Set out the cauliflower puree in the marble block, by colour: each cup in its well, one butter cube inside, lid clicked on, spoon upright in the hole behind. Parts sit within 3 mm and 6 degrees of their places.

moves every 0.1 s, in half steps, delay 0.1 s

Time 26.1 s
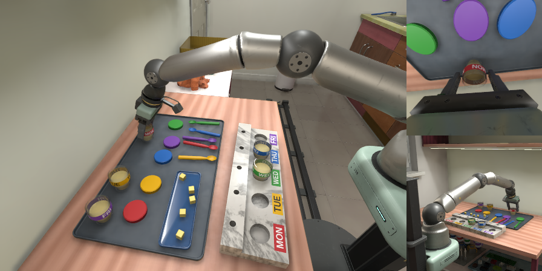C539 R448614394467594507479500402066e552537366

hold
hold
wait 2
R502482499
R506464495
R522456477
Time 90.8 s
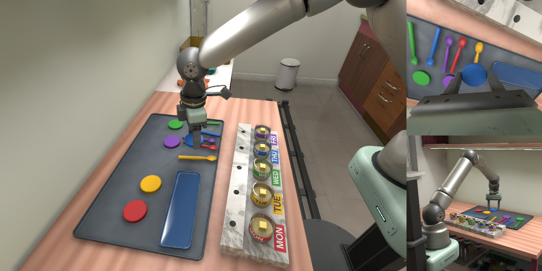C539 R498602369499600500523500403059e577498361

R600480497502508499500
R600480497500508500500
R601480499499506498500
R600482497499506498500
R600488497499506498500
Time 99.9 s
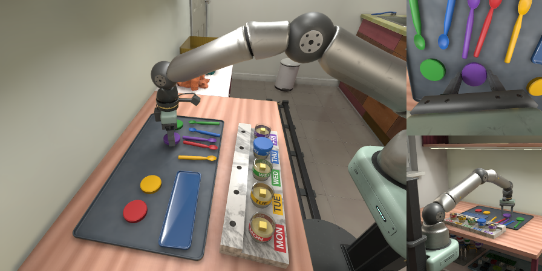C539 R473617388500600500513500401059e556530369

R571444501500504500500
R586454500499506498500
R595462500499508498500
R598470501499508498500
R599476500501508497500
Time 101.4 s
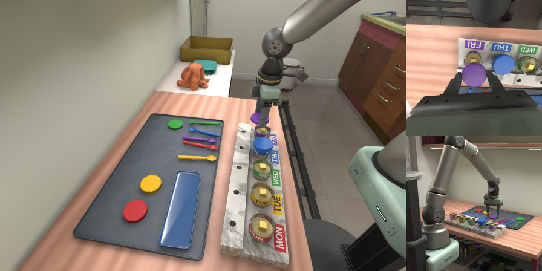C539 R548597389499600500496500400059e609478360

R513528500
R503518501
hold
hold
hold
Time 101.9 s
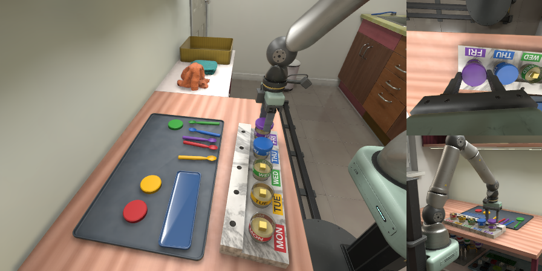C539 R551602389500600500496500400059e609479361

R500508500
R500514500
R500516500
R500514500
R500512500
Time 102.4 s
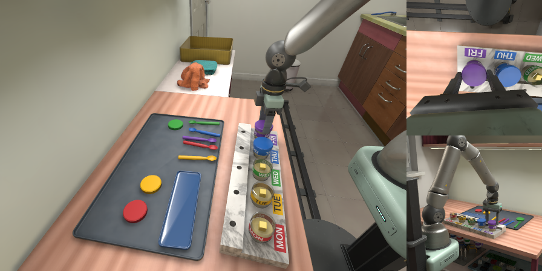C539 R551605389500600500496500400059e607479362

R500508500
hold
hold
R500502500500500500510
R500502500500500500509
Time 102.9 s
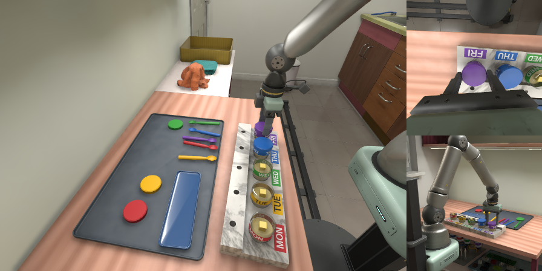C539 R551606389500600500496500400059e606480363

hold
hold
R500496500
R498486501
R498476501
R500478500
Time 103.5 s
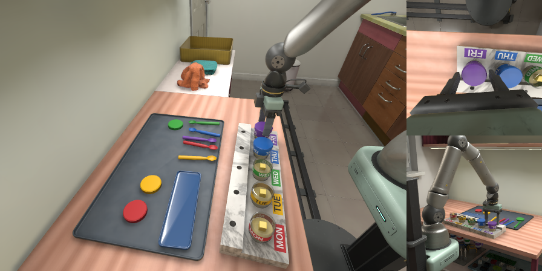C539 R551605389500600500496500400068e607480362

R502484499
R500492500
hold
hold
R500500500500500500462
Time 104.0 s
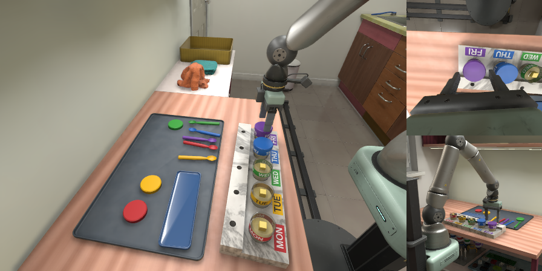C539 R551601389500600500496500400068e609478361

hold
hold
hold
R500502500
R500510500
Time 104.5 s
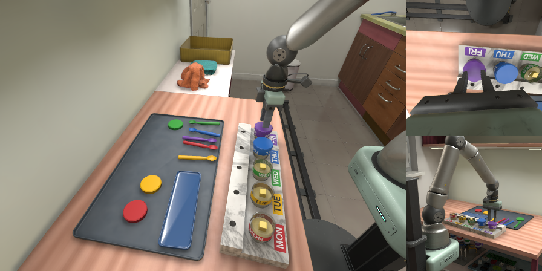C539 R551601389500600500496500400030e609478361

R500518500
R500520500
R500518500
R500520500
R502524499
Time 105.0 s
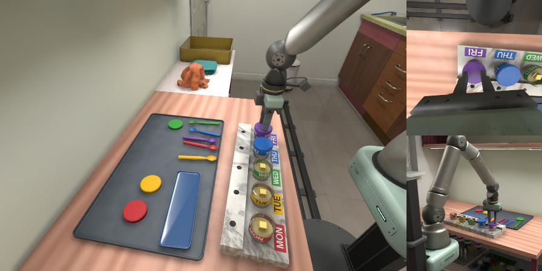C539 R551604389500600500496500400030e607479362

R502528499
R502530499
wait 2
R502512499
R500494500
R498470501
R490452503
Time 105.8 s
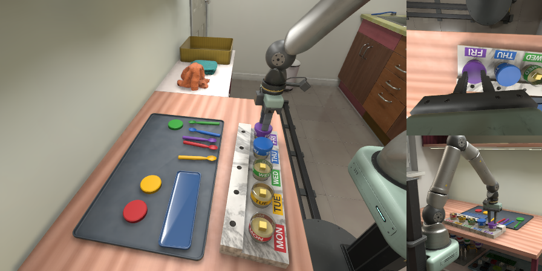C539 R551603389500600500496500400030e609479361

R469458510
R444474518500500500540
R423492525500500500540
R409502530500500500531
R403510531e432542538
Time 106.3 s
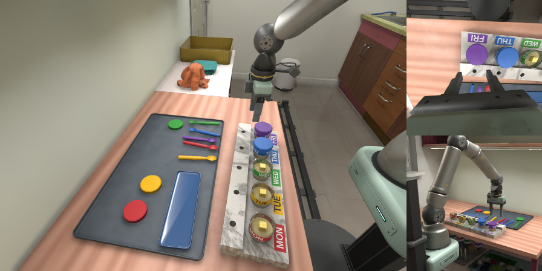C539 R540595393500600500496500400070e604481363

R404514532
R404516532
R403518531
R406518532
R406518532
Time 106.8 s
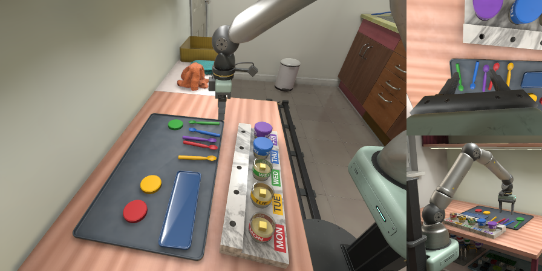C539 R513598401501600500496500400072e585494372

R403518531
R403520531
R406524532
R408528531
R419536527
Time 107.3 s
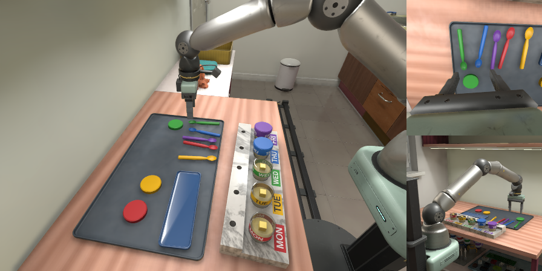C539 R486604410501600500496500400072e566518378

R439542521
R464540512
R485534506
R495518503
R498506501
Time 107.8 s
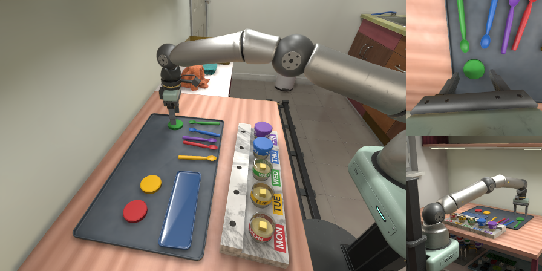C539 R473614414500600500496500400072e555543381

hold
hold
R500512500
R499524498
R500530500
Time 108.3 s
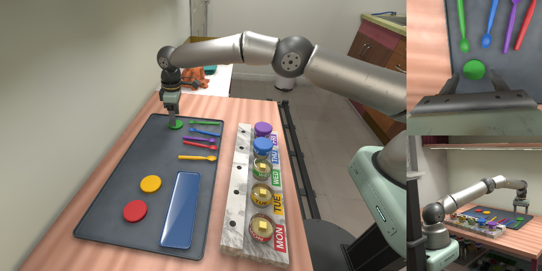C539 R472616414500600500496500400072e555544381

R500526500
R500518500
R500510500
R500504500
hold
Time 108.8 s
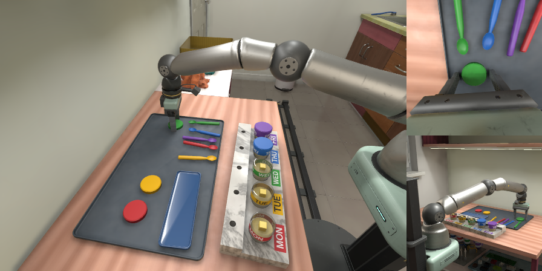C539 R472622414500600500496500400072e555546381

R500500500500500500482
hold
hold
hold
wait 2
R501482497
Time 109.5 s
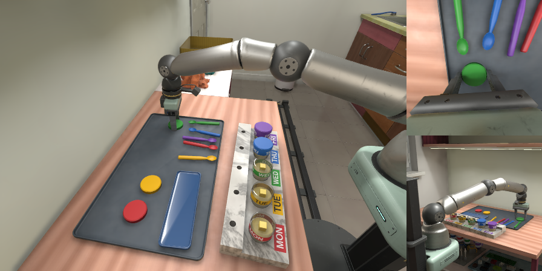C539 R472622414500600500496500400058e555546381

R504460495
R521446480
R539444462
R554446444
R568456435
